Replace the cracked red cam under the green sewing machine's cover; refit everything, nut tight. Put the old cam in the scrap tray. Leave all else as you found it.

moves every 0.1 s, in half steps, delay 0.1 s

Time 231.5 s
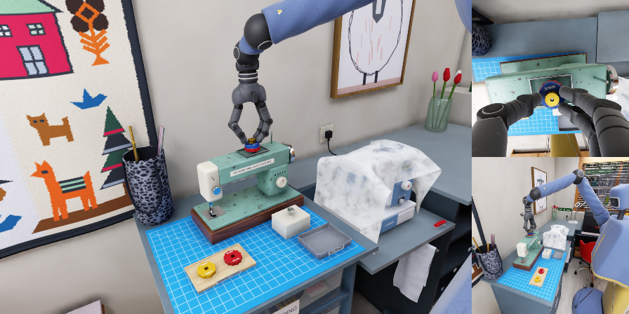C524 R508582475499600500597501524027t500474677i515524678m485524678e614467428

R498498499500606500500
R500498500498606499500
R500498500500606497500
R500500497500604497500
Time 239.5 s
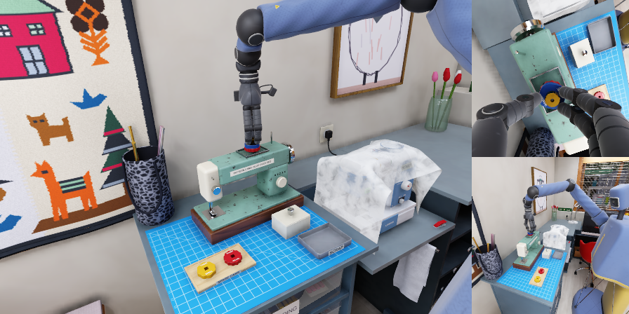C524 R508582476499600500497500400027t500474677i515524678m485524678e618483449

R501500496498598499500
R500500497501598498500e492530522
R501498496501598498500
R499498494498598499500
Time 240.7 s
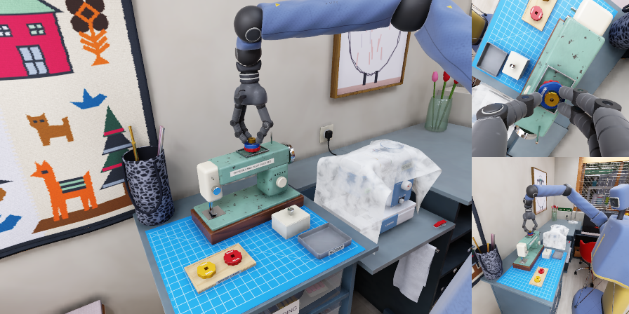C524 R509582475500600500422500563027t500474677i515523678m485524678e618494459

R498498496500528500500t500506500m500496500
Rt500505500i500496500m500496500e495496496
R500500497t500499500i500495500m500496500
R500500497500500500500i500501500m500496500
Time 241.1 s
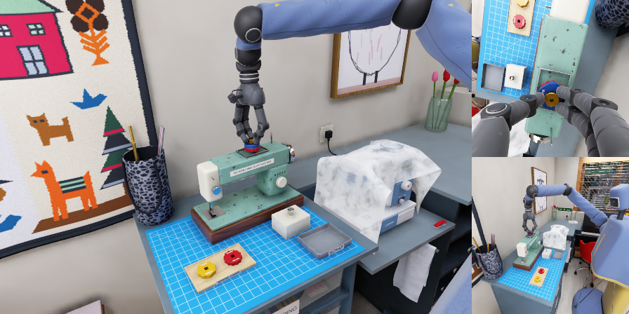C524 R508582475500600500437500578017t500479677i515519678m485519678e618493458

Rt500504499i500499500m500499500
R500500497501496498500t500509497i500496498m500496498
R501498496500462500500t500513496i500492497m500493497e494482482
R500498497500422500500t500513495i500491497m500492497
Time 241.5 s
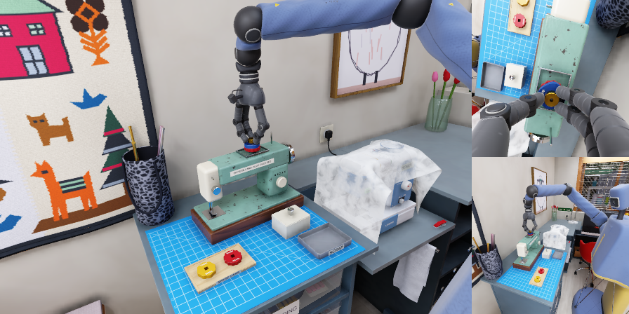C524 R508582475500600500433500575016t500479677i515518678m485518678e618492458

R501498498500404500500e497474475
R500498500500402500500
R497498500502402501500
R497498500500400503500e497474475
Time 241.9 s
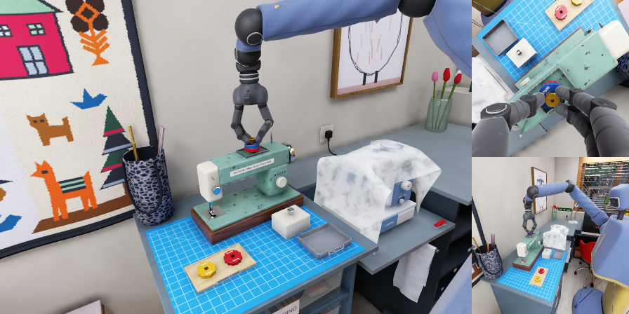C524 R509582475501600500401501512016t500479677i515517677m485518677e617486451

R498496499500400503500
R498496499502400501500
R496496499502398501500e491474467
R497496497499396502500
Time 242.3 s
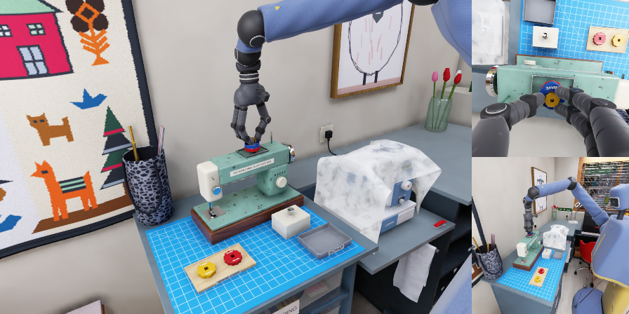C524 R509582476501600500420501439016t500479677i515517678m485517677e617479445

R497496497499396502500e492474465
R497496497500394503500
R495496496500392503500
R495496496500392503500e487476459
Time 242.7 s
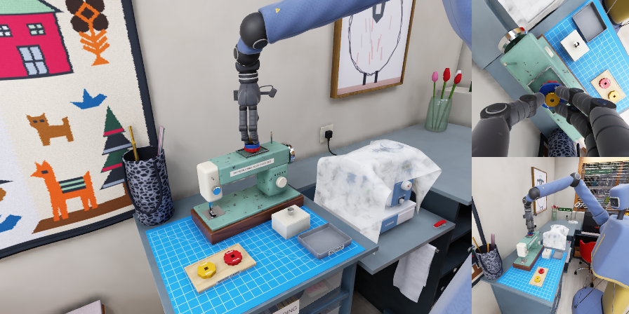C524 R508582476501600500489500401016t500479677i515517678m485517677e615472436

R497496495500392503500
R497496495500392500500
R498496496500392500500
R498496496499392502500
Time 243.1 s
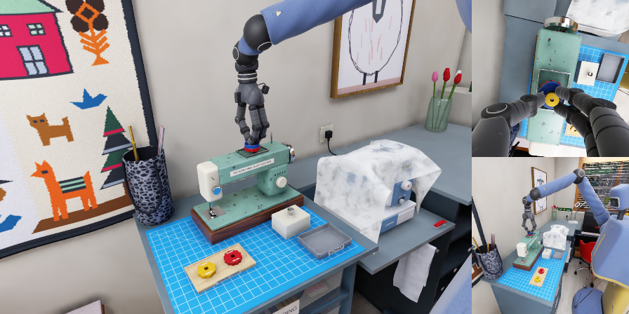C524 R508582476501600500567499426014t500481676i515517678m485517677e612467425

R499496494499394502500
R499496494500400503500e480486461
R499496494500406503500e484492472
R501496496502406501500e492500494
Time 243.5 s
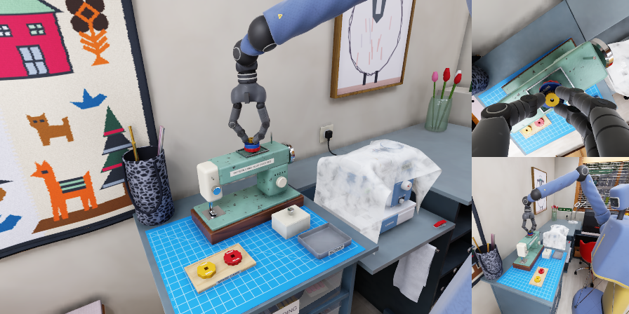C524 R507582475500600500600500496014t500481676i515517678m485517677e609462416

R500496497500406500500e496504505
R501496496500406500500e498504506
R501496496500408500500e498504506
R500496497500406500500e498504506
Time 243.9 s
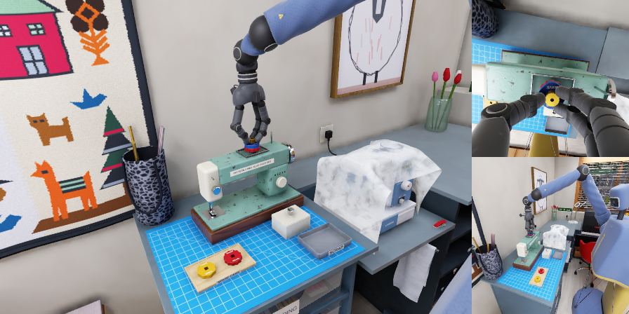C524 R508582475500600500577500563014t500481676i515517678m485517677e609462414

R500496497499406502500e498504506
R501496498499410502500t500509497i500493498m500495499e499504504
R500496497500440500500t500504499i500497499m500498499e498506509
R500496497500474500500t500499500i500501500m500501500
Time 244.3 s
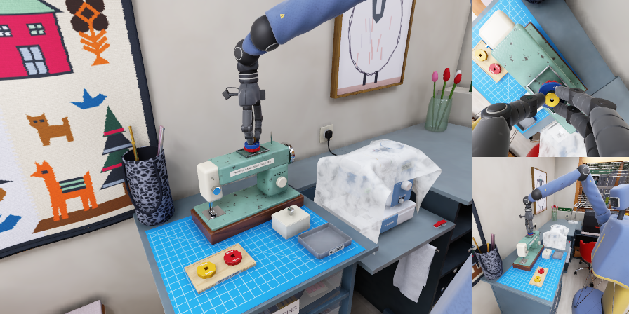C524 R508582475500600500520500598014t500480676i515517678m485517678e609461414

R498496499500492500500t500498500i500502500m500502500
Rt500497500i500503500m500503500
R498498496t500497499i500504500m500504500
hold
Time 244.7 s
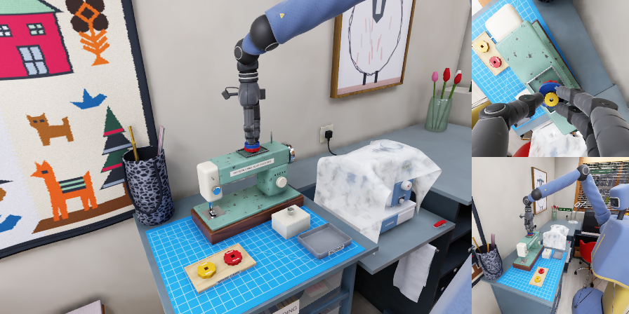C524 R508582475500600500514500599020t500477677i515520678m485520678e609461414

Ri500503500m500503500
Rt500499500
R500498497500520500500m500502500
R498498496500564500500i500501500
R497498497501596498500
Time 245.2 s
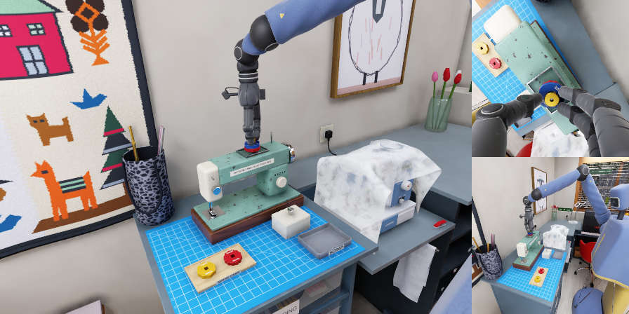C524 R508582475500600500520500598025t500475676i515523678m485523678e610462415

R497498500501606498500t500499501
R498498499500608500500
R498498499500608500500
R498498499501608498500
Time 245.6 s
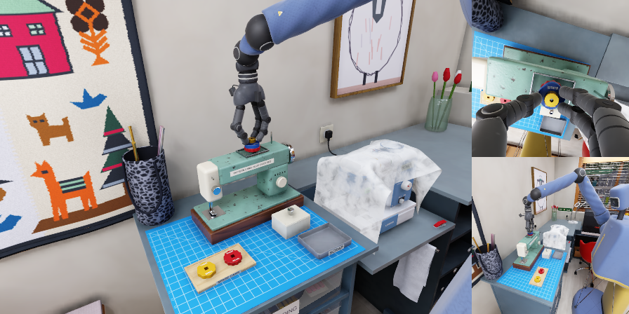C524 R508582475500600500584500555027t500474677i515524678m485524678e613466425

R497498497501608498500
R498498496498608499500
R500500500498608499500
R500500500501606498500
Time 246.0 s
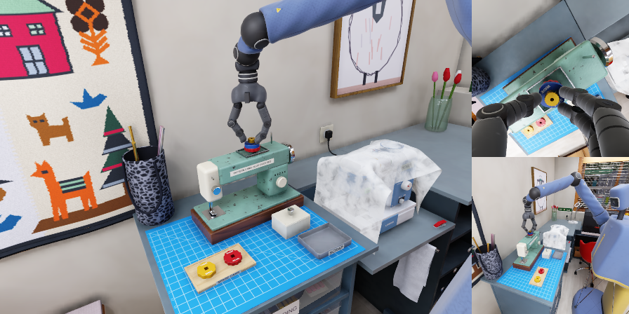C524 R507582475499600500597500474027t500474677i515524678m485524678e616472436

R500500497501602498500
R500498497500602497500
R501498498498602499500e495532532
R500498497500600500500
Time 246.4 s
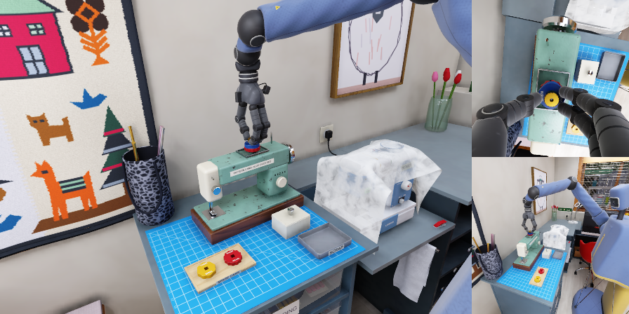C524 R508582476500600500548500412027t500474677i515524678m485524678e617480445

R503498497501600498500
R503498497500600497500
R501500496498598499500e493532528
R499500494500596500500
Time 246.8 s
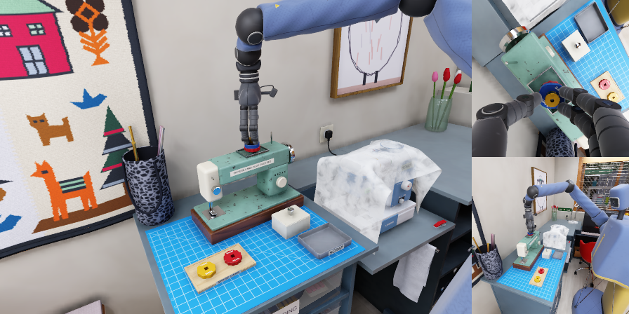C524 R509582476500600500472500404027t500474677i515524678m485524678e618486452

R501498496501598498500
R501498496500598497500e492528519
R499500494498596499500
R499498494500594500500e494520513
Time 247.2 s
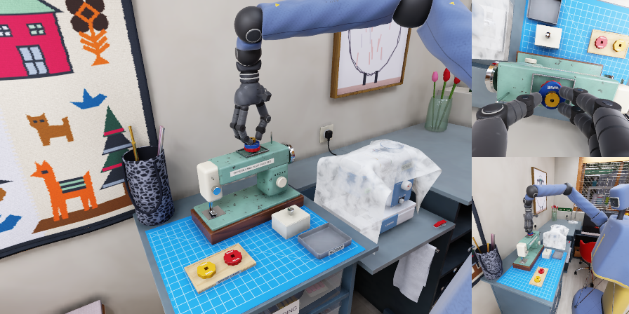C524 R509582476500600500414500449027t500474677i515524678m485524678e618492457

R499498494501594498500e495508503
R499498494501594498500e493504499
R497498495500594500500e494504501
R498498496500594500500e496504502
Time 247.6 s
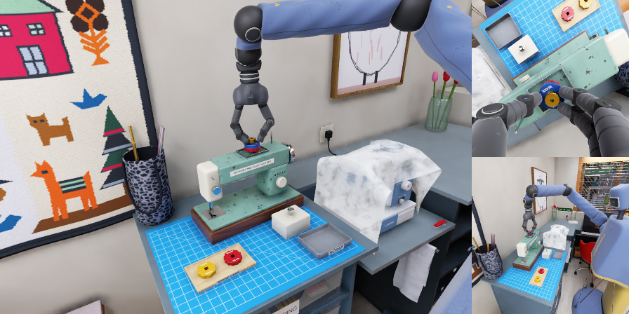C524 R509582475500600500402500519027t500474677i515524678m485524678e618494459

R498498496500592500500t500502499i500499500m500499500e494502501
R498498496500568500500t500506499i500495500m500496500e494500498
R498498496500534500500t500505500e495496493
R498498496500512500500t500504500i500496500m500496500
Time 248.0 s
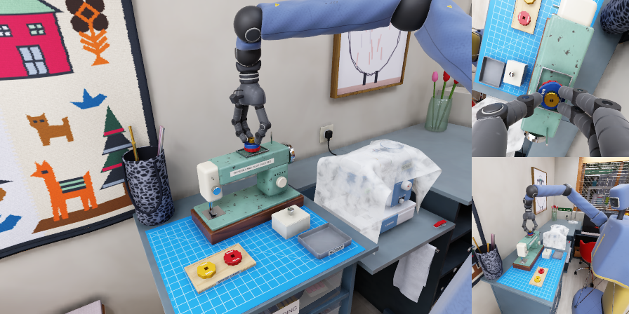C524 R509582475500600500433500575024t500476676i515522678m485523678e618493459

Rt500499500i500495500m500496500
R500500497i500495500m500496500
Rt500501500i500499500m500501500
R501500496500498500500t500506499i500497499m500498499
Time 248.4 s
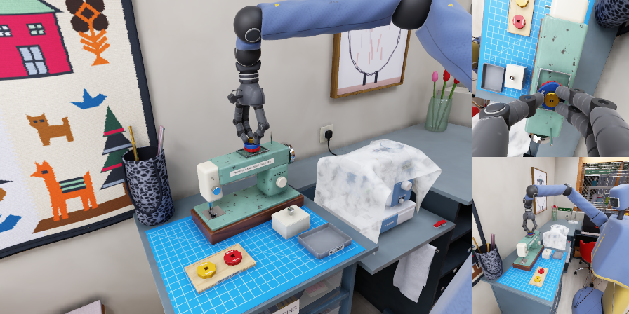C524 R508582475500600500438500578018t500478676i515518678m485519678e618493458

R501500496500468500500t500511497i500494498m500495498e497482485
R501498498500428500500t500512495i500491496m500492497
R501498498500408500500t500511496i500492497e495474475
R500498500500402500500t500511496i500491497m500491497
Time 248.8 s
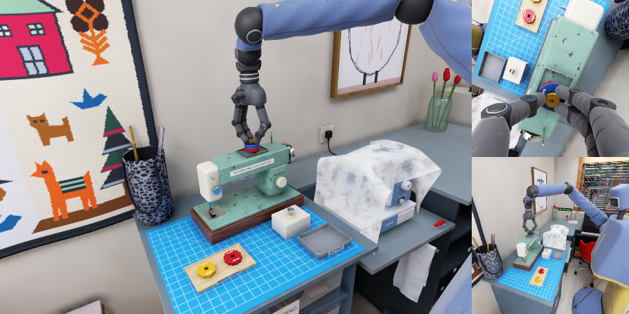C524 R509582475500600500419500559014t500481676i515517678m485518677e618489455

R500496500502402501500
R498496499502402501500e496474473
R497498500502402501500
R497498500500398500500e491472467
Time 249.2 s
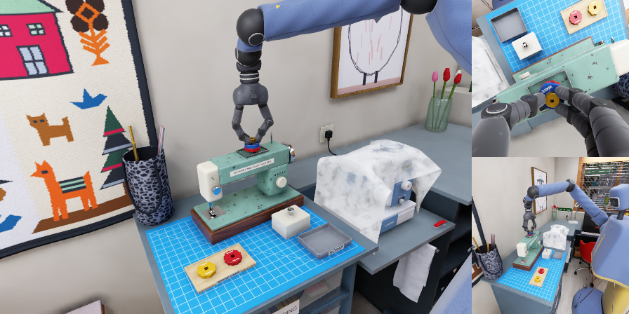C524 R509582475500600500401500488014t500481676i515517678m485518677e618483449

R497496500500396500500
R496496499502398501500
R497496497500398503500e491474464
R497496497500396500500
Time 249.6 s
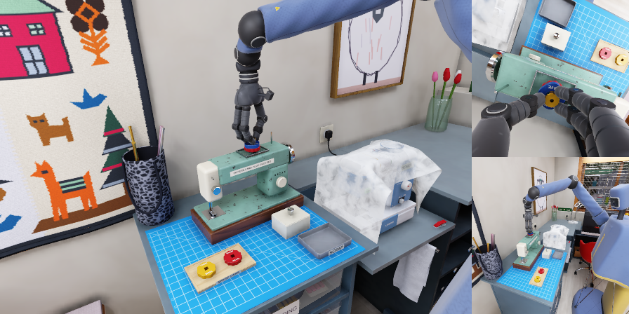C524 R509582476500600500439500421014t500481676i515516678m485517677e617476441

R497496497500392500500
R495496496500392503500
R495496496500392503500e487476459
R497496495502392501500
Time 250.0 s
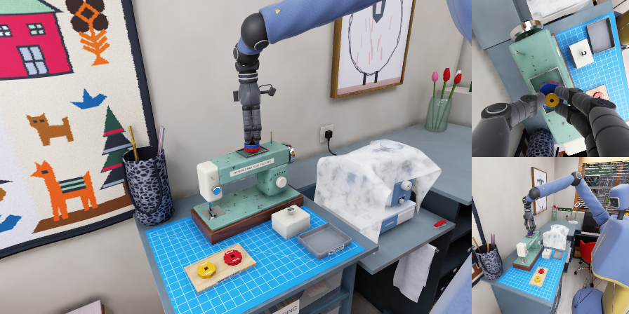C524 R508582476500600500516500401014t500481676i515516678m485518677e615470432

R497496495502392501500
R498498496500392500500
R498498496500394500500
R499496494499398502500
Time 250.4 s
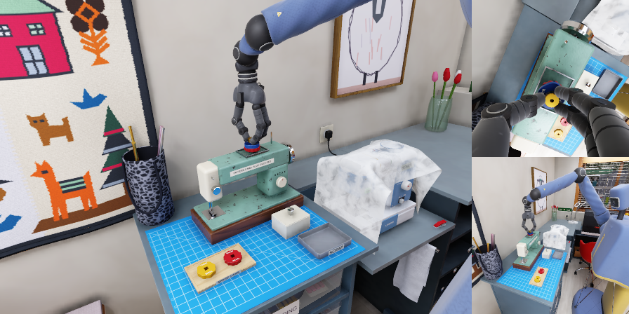C524 R508582476501600500585499447014t500481676i515516678m485518677e611465421

R499496494499404502500
R499496494500406503500e491496485
R499496494502406501500e496502499
R501498496500408500500e498504506
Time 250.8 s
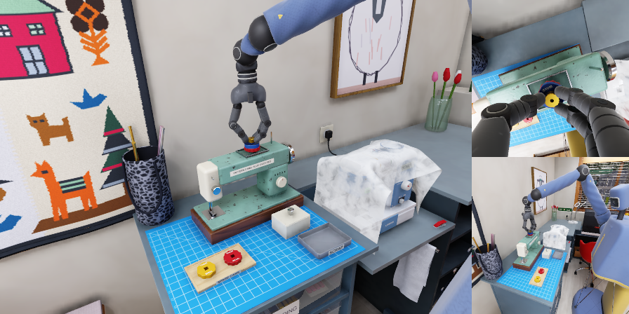C524 R507582475500600500598500520014t500481676i515516678m485518677e608462414

R501500496500406500500e496504507
R501498496500412500500e498504506
R501492496500442500500
R501490496500474500500e501504508
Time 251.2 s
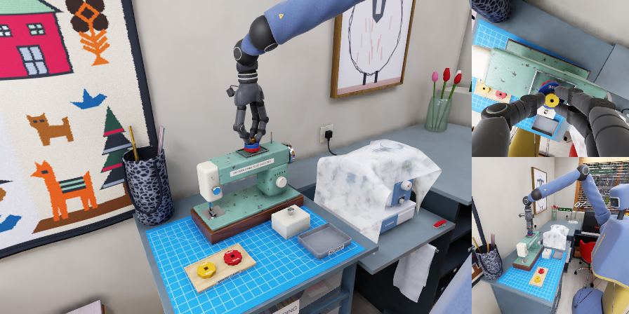C524 R508582475500600500561500579014t500481676i515516678m485518677e609461414

R500492497
hold
hold
hold
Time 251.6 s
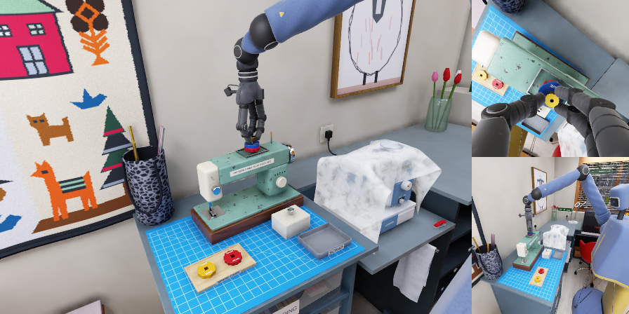C524 R508581475500600500552500586013t500481676i515516678m485518677e609461415

R498478496500506500500e504504511
R497460495500518500500e510506519
R485454487500544500500e507518539
R470458480500566500500e493536556
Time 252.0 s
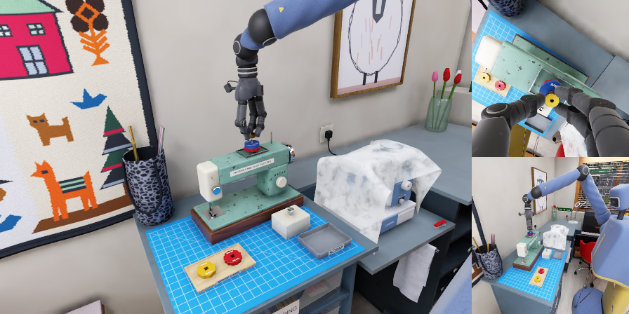C524 R508577475500600500557500582013t500481676i515516678m485518677e612461416

R453470472498578499500e469544550
R443484466500582497500e450542529
R435494462501588498500e437540513
R432498460501592498500
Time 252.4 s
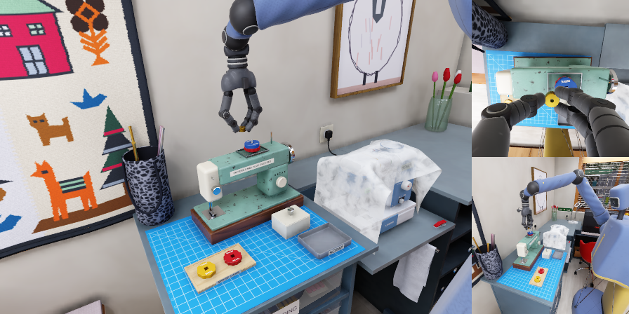C524 R498570470500600500592500538013t500481676i515516678m485518677e608469426

R435510460500594500500
R438522462500594500500
R455542473498594499500
R474558484501592498500
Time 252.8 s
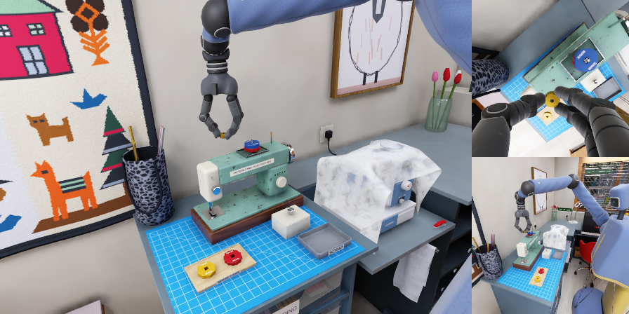C524 R484573462500600500595500468013t500481676i515516678m485518677e595479429

R491562492501582498500e484546539
R499556494500568500500e495526525
R503540497500544500500e499520520
R503528497500518500500t500510496i500493498m500493498e496518517
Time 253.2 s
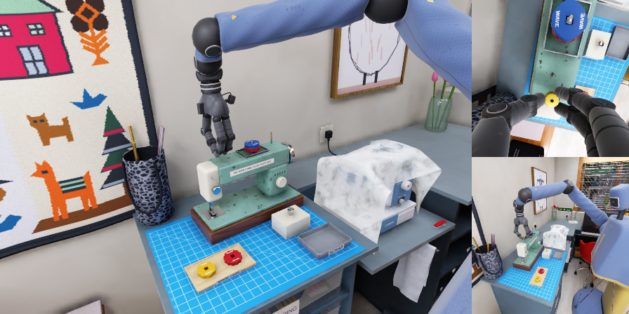C524 R480586460500600500557500418013t500481676i515516678m485518677e591488436

R498516499t500505498i500497499m500497499
Rt500499500i500501500m500501500
Rt500498500i500501500m500501500
Rt500497500i500503499m500502499
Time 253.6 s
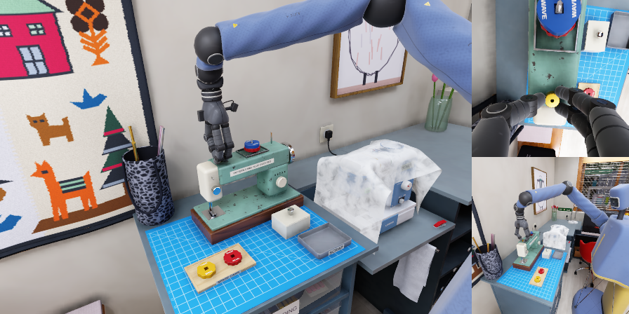C524 R480590460500600500551500414015t500481676i515517678m485519678e591490439

Rt500496500i500504500m500503500
Rt500494500i500508500m500506500
Rt500493500
Rt500494500i500504500m500503500
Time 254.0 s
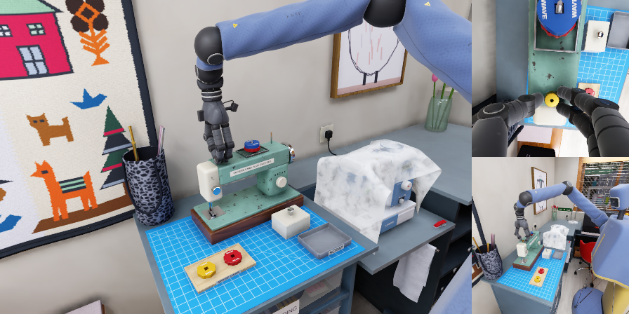C524 R480590460500600500551500414023t500476676i515522678m485522678e591490439

Rt500495501m500501500
Rt500498501
Rt500502500i500498500m500498500
Rt500507498i500495499m500495499
Rt500512497i500491498m500492498
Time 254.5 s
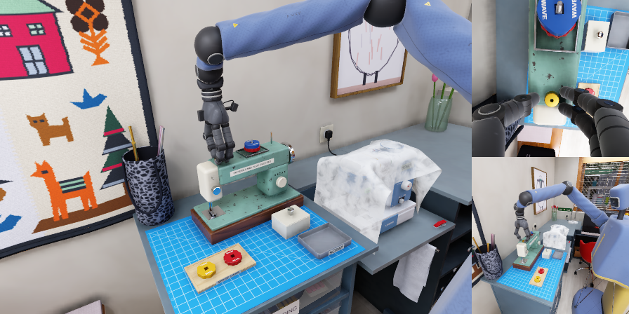C524 R480590460500600500551500414032t500471677i515525678m485525678e591490439

Rt500500501i500502500m500502500
hold
R501492496t500494502
R501478496
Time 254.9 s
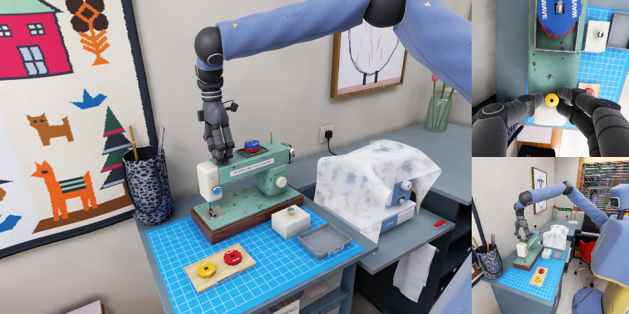C524 R480590460500600500551500414024t500476676i515523677m485523677e591490439

R503466500t500494500i500506501m500506501
R507462504t500486500i500514501m500514501
R519466508t500485500i500515501m500516501
R542474521i500512500m500512500
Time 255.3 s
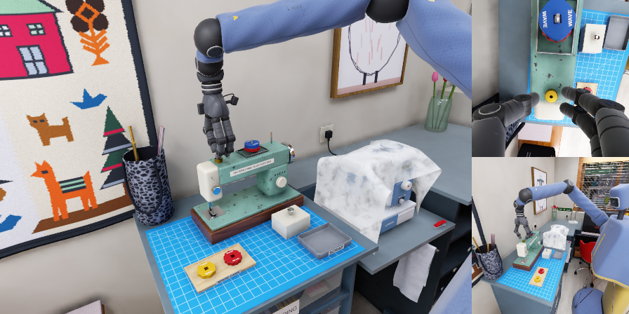C524 R481584460500600500551500414039t500468677i515530678m485530678e592487436

R565482535
R580490545
R583494544
R572496538
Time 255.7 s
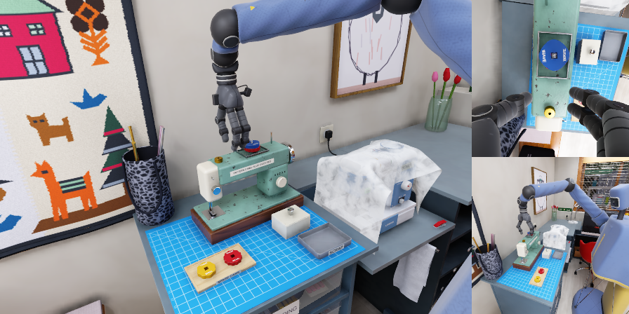C524 R494581468500600500551500414062t500457677i515542678m485542678e604483442

R556500530e546496520
R534510518e525502513
R518518507
R504522501
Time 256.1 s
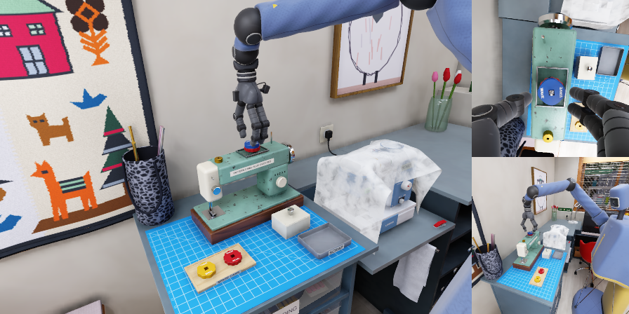C524 R507582475500600500551500414062t500457677i515542678m485542678e616482447

R498520499
R500512497
hold
hold
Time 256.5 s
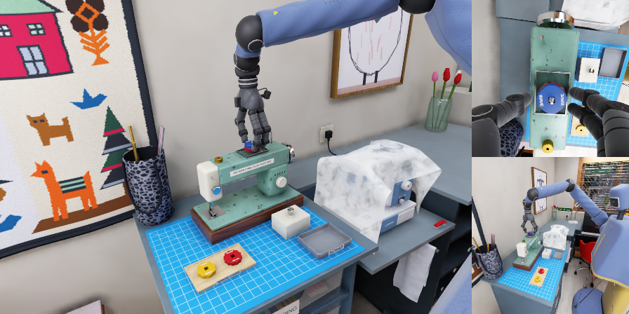C524 R508586476500600500551500414062t500457677i515542678m485542678e617484449

hold
Rt500505500i500495500m500495500
hold
Rt500505500i500495500m500495500
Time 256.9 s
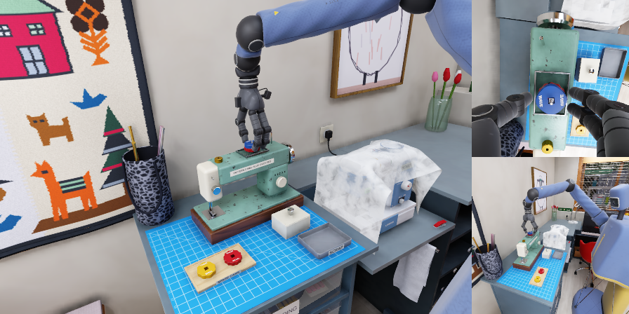C524 R508586476500600500551500414058t500459677i515540678m485540678e617484449

Rt500505500i500494500m500495500
Rt500505500i500494500m500495500
Rt500505500i500494500m500494500
Rt500501500i500499500m500494500
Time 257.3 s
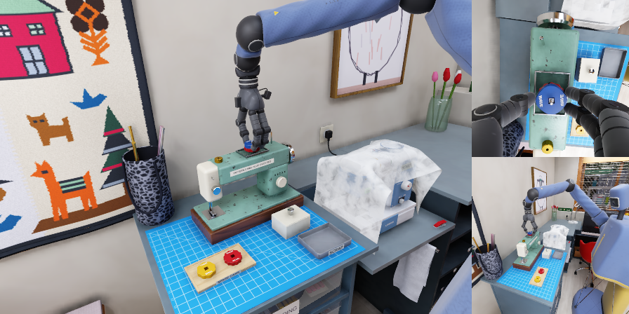C524 R508586476500600500551500414047t500465677i515534679m485534678e617484449

Rt500505499i500496499m500497499
Rt500511497i500492498m500493498
Rt500516495i500488497m500489497
R498494496i500488497m500489497
R498486496t500516496i500487497m500488497
R498476496t500515496
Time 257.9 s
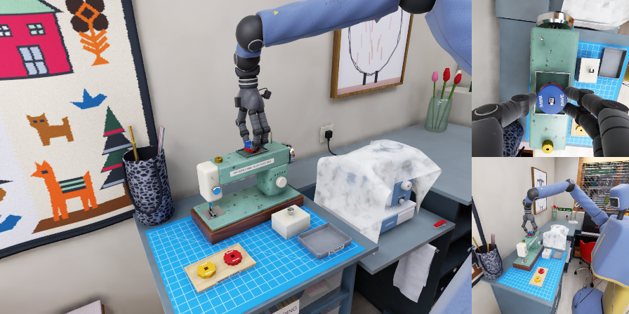C524 R508586476500600500551500414044t500467676i515533678m485533678e617484449

R499470494
R498468496
R498472499
R500478497
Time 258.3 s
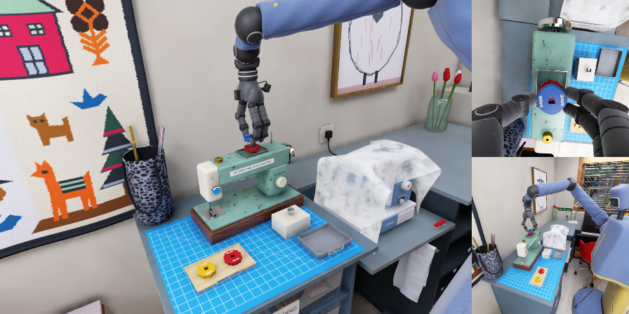C524 R508579476500600500551500414044t500467676i515533678m485533678e617481447

hold
hold
hold
hold
R486498489
